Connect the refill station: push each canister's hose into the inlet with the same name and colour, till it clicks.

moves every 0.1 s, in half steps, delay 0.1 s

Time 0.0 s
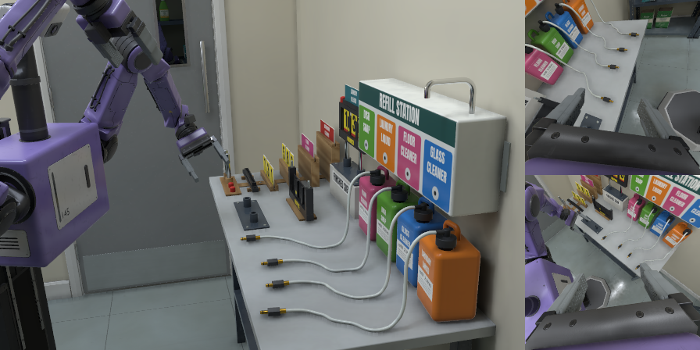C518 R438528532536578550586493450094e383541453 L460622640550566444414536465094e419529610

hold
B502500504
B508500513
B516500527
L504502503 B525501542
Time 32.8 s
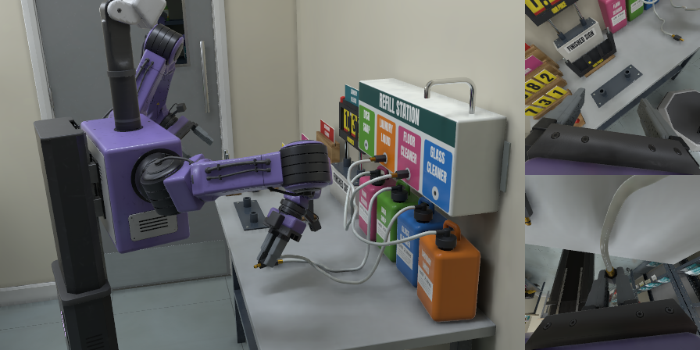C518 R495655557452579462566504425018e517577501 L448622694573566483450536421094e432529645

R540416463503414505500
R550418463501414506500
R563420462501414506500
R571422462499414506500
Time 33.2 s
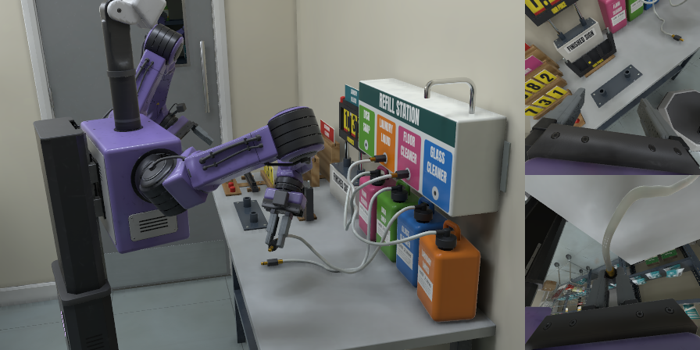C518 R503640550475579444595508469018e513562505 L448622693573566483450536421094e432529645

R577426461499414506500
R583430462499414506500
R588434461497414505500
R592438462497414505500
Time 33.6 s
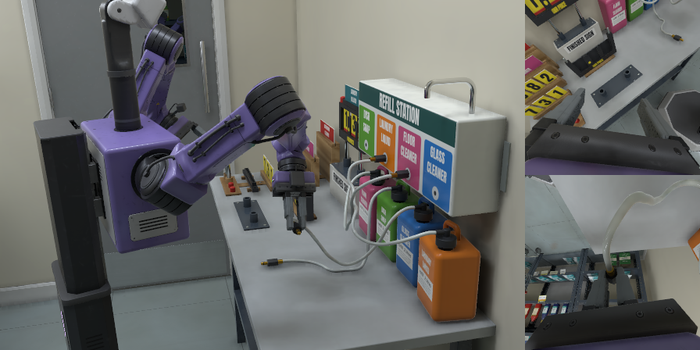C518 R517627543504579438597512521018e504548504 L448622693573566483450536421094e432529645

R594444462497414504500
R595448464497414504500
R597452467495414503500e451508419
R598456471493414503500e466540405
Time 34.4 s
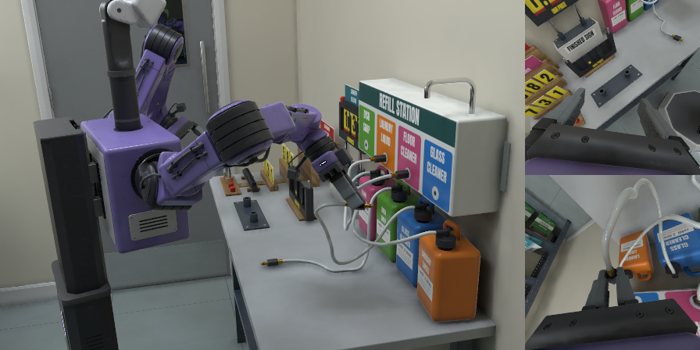C518 R551610532554578469526519594018e488553475 L448622693573566483450536421094e432529645

R602482492494430499500e505606454
R598486498496448499500e514568482
R581492502498470500500e518530502
R562496505e520506512
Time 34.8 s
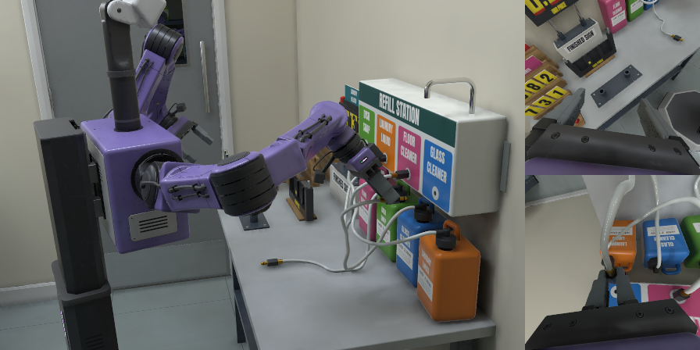C518 R568607530562578490487522597018e489571465 L448621693573566483450536421094e432529645

R540498504500496498500
R524498503
hold
R502500500
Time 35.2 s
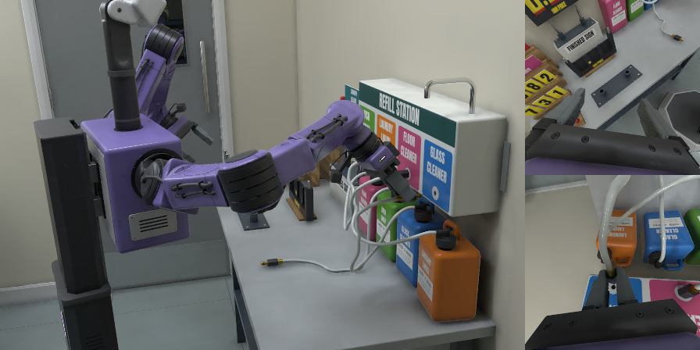C518 R575607531563577492484523596018e492572467 L448622693573566483450536421094e432529645

hold
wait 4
R511496498
R521494498500498500500
R529492498
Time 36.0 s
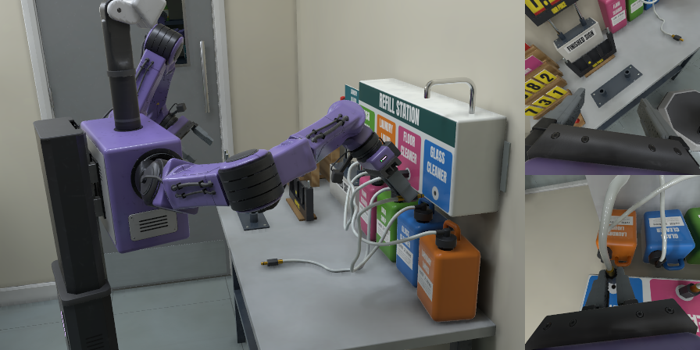C518 R576607531563577492484523596018e492571468 L448622693573566483450536421094e432529645

R531494500
R528496502
R526498503
R524498505
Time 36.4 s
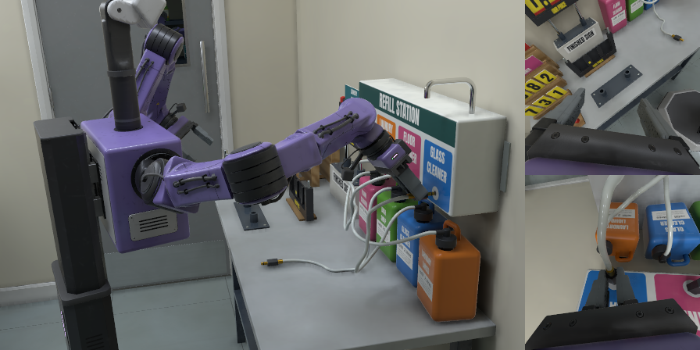C518 R582606531563577492484523596018e494569470 L448622693573566483450536421094e432529645

R525498505
R525498505
R524500505
R520500504
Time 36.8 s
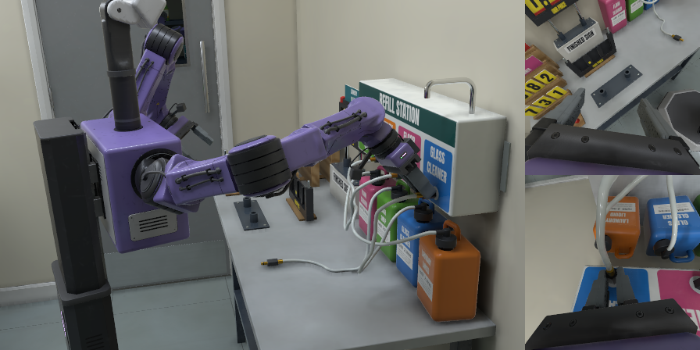C518 R586606531563577492484523596018e496567473 L448622693573566483450536421094e432529645

R524500505
R527500506
R530500504
hold
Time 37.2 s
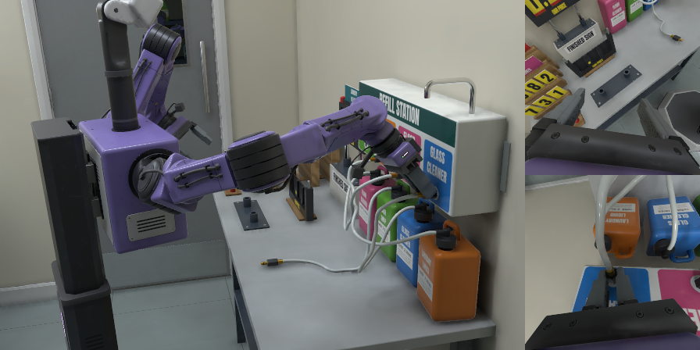C518 R586606531562578492484522596018e497565474 L447621693573566483450536422094e432529645

R527500506 L507504504
hold
hold
R519500506
R509500504
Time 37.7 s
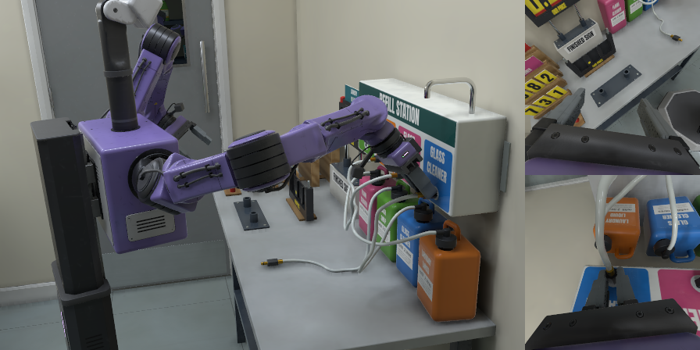C518 R586606531562578492484522596018e497565475 L447621693574566483450536422094e432529645

R502500500 L511504504
R498500502 L507502504
R495500503
hold
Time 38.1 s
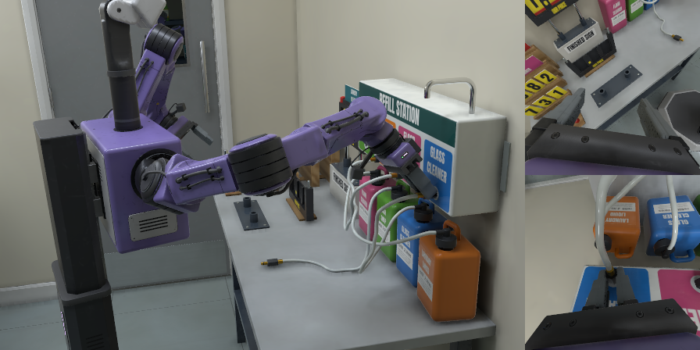C518 R586606531563578492484523596018e496566473 L448622693573566484450536421094e433529645

R497500504 L500500500
hold
R496500501
hold
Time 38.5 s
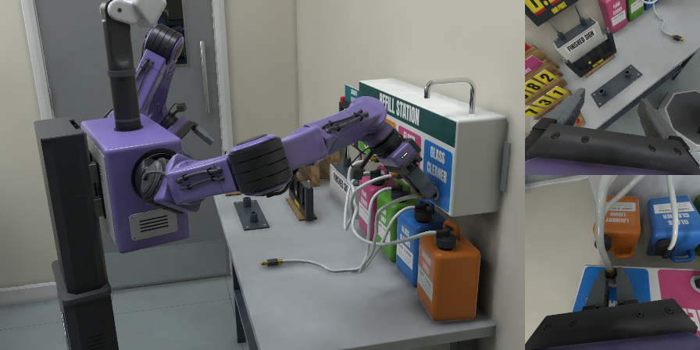C518 R586606531563577493484523596018e496566473 L449622693573566484450536421094e433529645

R496500501
hold
R498500502
R500500502500500498528
R502500502 L498500502
hold
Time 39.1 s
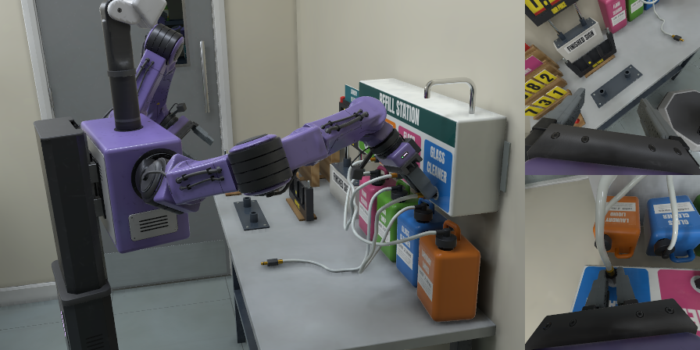C518 R586606531563577492484523596019e496566473 L449622693573566483450536421094e433529645

hold
hold
hold
R474482505
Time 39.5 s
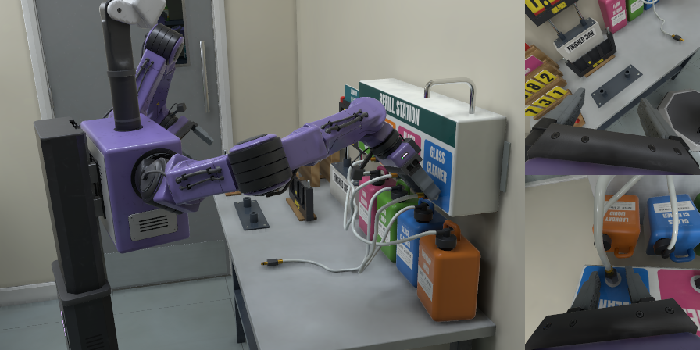C518 R587606531563577493484523596046e496566473 L448622693573566483450536421094e432529645

R449468512500502500500
R414460523500520500500
R392470531502540500500 L498500500
R382484539504564501500
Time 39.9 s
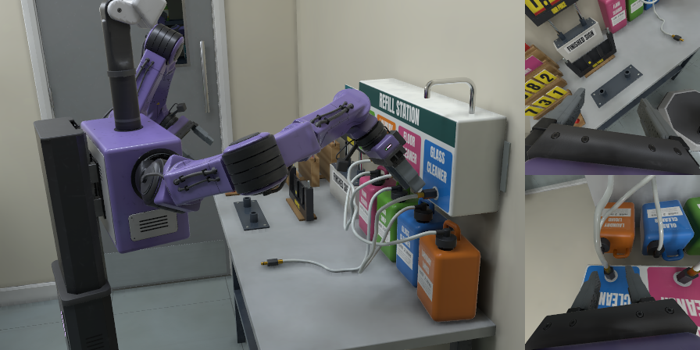C518 R576601534563577489490522597046e494565472 L449622693573566483450536421094e433529645

R381500543506580499500e514424570
R382512545506588499500e522424592
R380522549505590497500e526434601
R377532550505588497500
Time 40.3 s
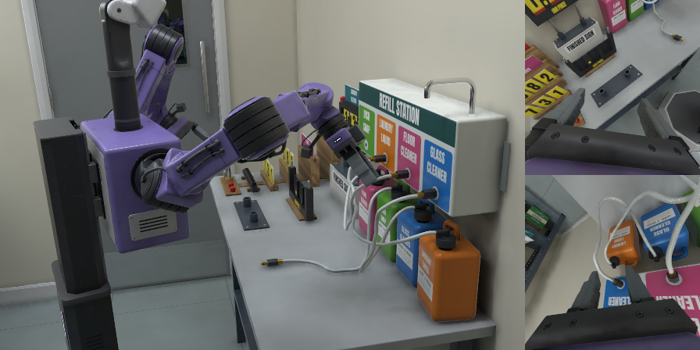C518 R555601542552577464536518591046e495553482 L448622693573566483450536421094e433529645

R375538554505588497500
R374546556505586497500
R376552558505586497500
R378560559503584496500
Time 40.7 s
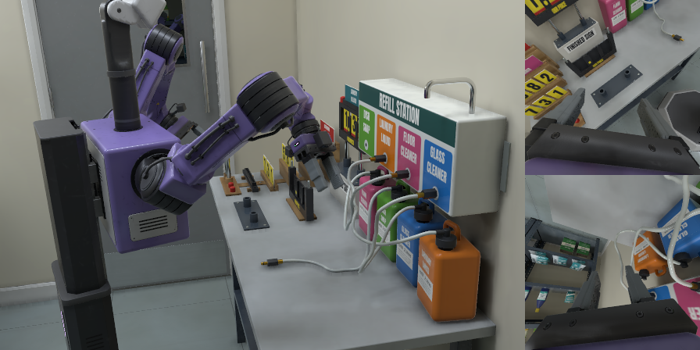C518 R533608552529577444579514560046e501545501 L448622693573566483450536421094e433529645

R382564559503584496500
R385570562501584496500e553562570
R389574563501586494500
R395578564501586494500
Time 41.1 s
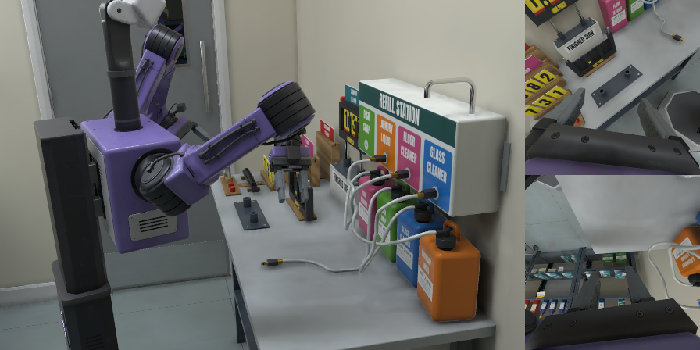C518 R512619563500578437599511513046e510552515 L448622693573566483450536421094e433529645

R401582565501588496500
R411588565499590496500
R424590564497592495500
R440592563497594495500
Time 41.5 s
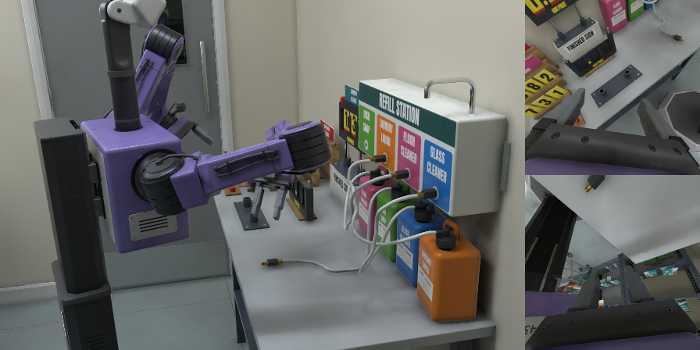C518 R495634575470578445591507460046e519573522 L448622693573566483450536421094e432529645

R457590563496596497500
R480588559496598497500
R505584554495596497500
R531574547496584497500
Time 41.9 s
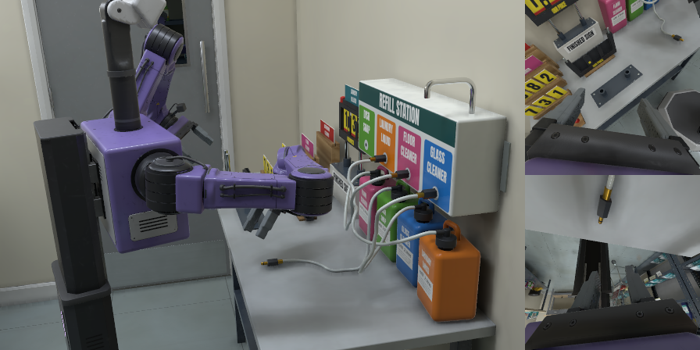C518 R489650586446578468554503416046e521597521 L448622693573566483450536421094e432529645

R549562539496568499500
R554544527498542500500
R547530518500522500500
R533516511
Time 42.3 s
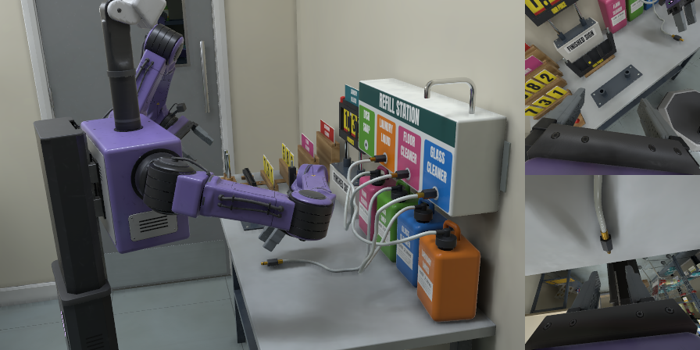C518 R497660592438578488519500402046e519608516 L449622693573566483450536421094e432529645

R519508506
hold
hold
hold
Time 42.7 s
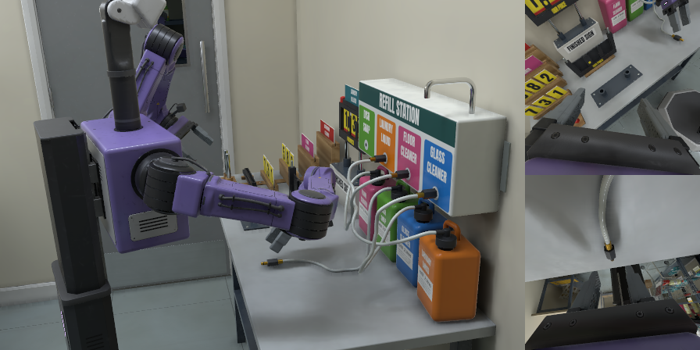C518 R500662593438578490517501401046e519608517 L448622693573566483450536421094e432529645

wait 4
R500524498498502500500
R500546498
R500560498498502500500
R500556500500502500486
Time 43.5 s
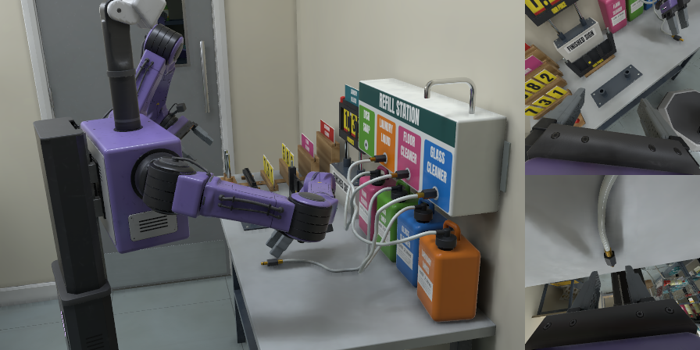C518 R500667593438578490516500401046e519610517 L448622693573566483450536421094e432529645

R500544500e493526505
R500530500
hold
hold
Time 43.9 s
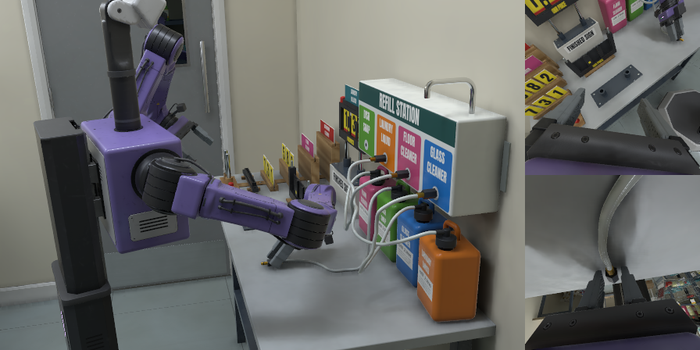C518 R500674593438578490516500401032e517614518 L448622693573566483450536421094e432529645

hold
R500500500500500500468
hold
hold
hold
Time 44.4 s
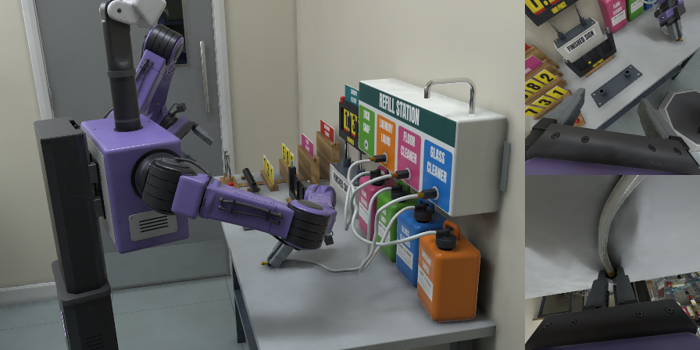C518 R500675593438578490515500401018e517614518 L448622693573566483450536421094e432529645

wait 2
R478482496498494500500
R458464494496484499500
R444442495495460497500
R445430501491438496500
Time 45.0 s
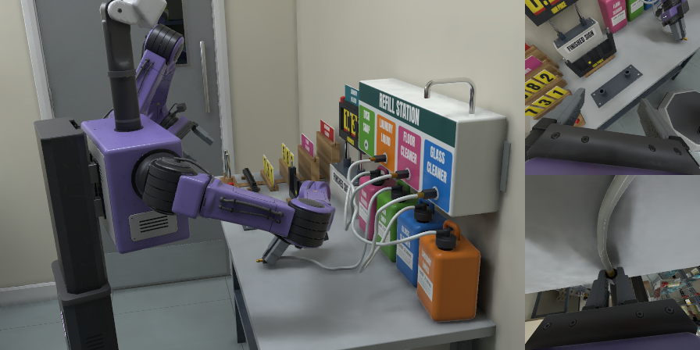C518 R496671592439578486521499402018e518613518 L449622693573566483450536421094e432529645

R458424508491424494500
R472422515489420492500
R490422518492418488500
R503422523495418487500
